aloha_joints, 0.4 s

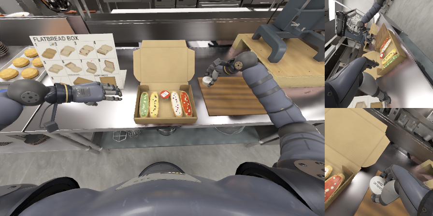R joints 36 50 -26 102 53 -74 28, 580 -300 87, -1 16 -99, 100 4 -1, 30, tips 15 15 124, 15 76 125, 6 45 67, -10 41 59, -22 41 54. L joints 21 79 -23 132 95 -45 -49, 429 215 146, 44 -11 -89, -12 98 -17, 96, tips 15 12 123, 21 -101 126, 4 -106 126, -13 -107 121, -28 -104 102. Torso joints 729. Base. Head -4 57. Camera 120 -5 537, 54 -4 -84, -7 -100 0
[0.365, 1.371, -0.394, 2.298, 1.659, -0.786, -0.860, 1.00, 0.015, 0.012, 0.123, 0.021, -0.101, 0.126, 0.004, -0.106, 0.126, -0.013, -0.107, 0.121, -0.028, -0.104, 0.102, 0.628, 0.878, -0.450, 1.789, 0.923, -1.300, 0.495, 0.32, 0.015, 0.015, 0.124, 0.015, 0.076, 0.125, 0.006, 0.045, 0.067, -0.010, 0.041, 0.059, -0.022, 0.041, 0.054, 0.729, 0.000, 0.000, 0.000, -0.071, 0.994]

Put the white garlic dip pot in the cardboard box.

[0.364, 1.371, -0.394, 2.297, 1.660, -0.785, -0.861, 1.00, 0.015, 0.012, 0.123, 0.021, -0.105, 0.125, 0.004, -0.106, 0.126, -0.013, -0.107, 0.121, -0.029, -0.105, 0.102, 0.600, 0.780, -0.540, 2.059, 0.757, -1.441, 0.753, 0.16, 0.016, 0.020, 0.123, 0.015, 0.071, 0.125, 0.006, 0.045, 0.066, -0.010, 0.041, 0.060, -0.021, 0.040, 0.054, 0.729, 0.000, 0.000, 0.000, -0.070, 0.994]
